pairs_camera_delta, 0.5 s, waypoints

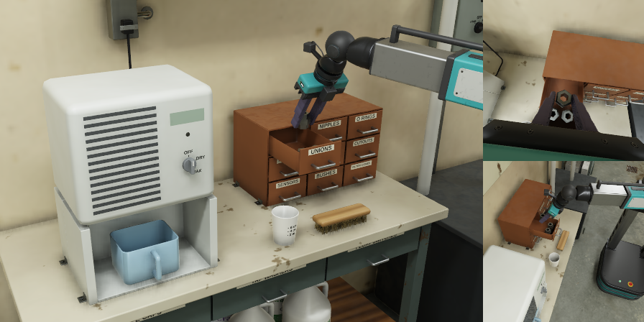R 169 -110 1586, -25 61 75, 87 -19 45, 40. Camera 804, 1 -92 -40

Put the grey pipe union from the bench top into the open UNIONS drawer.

position x=-6 y=+32 z=+25 rotation rx=+0.0 ry=-0.1 rz=+0.0 grip=-10
